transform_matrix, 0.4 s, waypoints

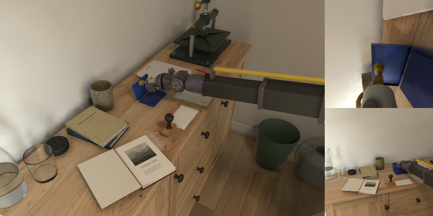R 741 -694 858, 67 -67 -33, -41 3 -91, 0. Camera 917 245 1465, -22 -76 -61, -96 27 0
matrix: -0.619 -0.415 0.667 0.741 -0.742 0.032 -0.669 -0.694 0.256 -0.909 -0.328 0.858; gripper: 0.000

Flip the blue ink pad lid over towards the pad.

matrix: -0.682 -0.190 0.706 0.723 -0.681 -0.186 -0.708 -0.676 0.266 -0.964 -0.003 0.862
